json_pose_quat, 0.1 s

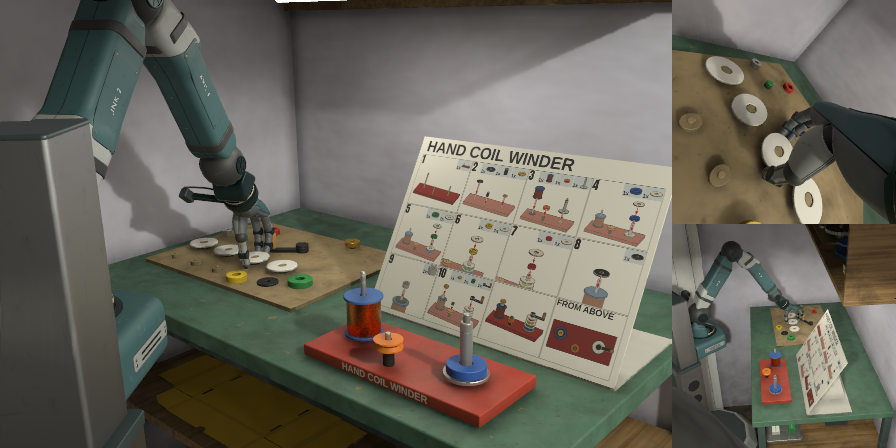R 577 -115 23, 1 -1 -100, 97 -24 1, 51, tips 15 14 125, 24 80 125, 6 80 125. Base. Camera -767 -462 495, 95 13 -29, 13 -99 -4
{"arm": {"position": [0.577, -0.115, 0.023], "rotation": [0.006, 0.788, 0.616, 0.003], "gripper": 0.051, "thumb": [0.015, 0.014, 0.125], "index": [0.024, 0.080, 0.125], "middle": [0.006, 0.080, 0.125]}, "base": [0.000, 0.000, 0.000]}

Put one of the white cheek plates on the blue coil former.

{"arm": {"position": [0.578, -0.115, 0.023], "rotation": [0.006, 0.788, 0.616, 0.004], "gripper": 0.036, "thumb": [0.016, 0.032, 0.122], "index": [0.023, 0.070, 0.125], "middle": [0.006, 0.070, 0.123]}}
